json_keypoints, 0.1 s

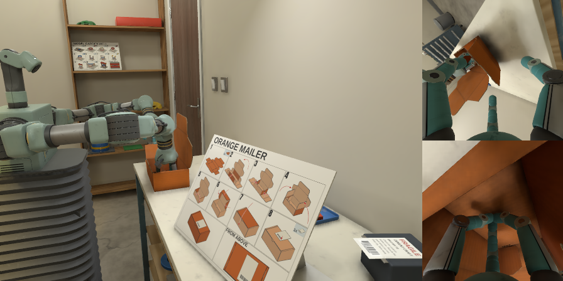R 550 -55 14, 8 16 -98, -53 84 9, 0, tips 0 -6 142, 5 4 143, -6 3 144. L 528 238 128, 11 -72 -68, 5 69 -72, 106, tips 0 64 147, 51 -30 147, -52 -30 147. Base. Camera 408 -1239 451, 26 94 -23, 96 -27 -2
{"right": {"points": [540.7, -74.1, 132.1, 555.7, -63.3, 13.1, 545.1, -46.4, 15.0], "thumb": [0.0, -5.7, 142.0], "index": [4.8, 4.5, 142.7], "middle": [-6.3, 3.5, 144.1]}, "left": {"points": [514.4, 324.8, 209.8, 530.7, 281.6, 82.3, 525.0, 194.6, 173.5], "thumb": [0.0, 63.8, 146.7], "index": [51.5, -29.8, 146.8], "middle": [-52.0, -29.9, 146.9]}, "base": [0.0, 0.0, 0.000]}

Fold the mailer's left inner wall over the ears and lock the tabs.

{"right": {"points": [540.2, -72.9, 121.4, 554.0, -62.0, 2.3, 543.3, -45.2, 4.3], "thumb": [0.0, -1.7, 141.0], "index": [-3.2, -1.5, 137.7], "middle": [4.7, -2.5, 137.1]}, "left": {"points": [517.7, 334.1, 195.8, 531.0, 280.7, 76.3, 527.8, 208.8, 157.1], "thumb": [0.0, 56.8, 146.7], "index": [41.5, -23.8, 146.8], "middle": [-42.0, -23.9, 146.9]}, "base": [0.2, 0.0, 0.000]}
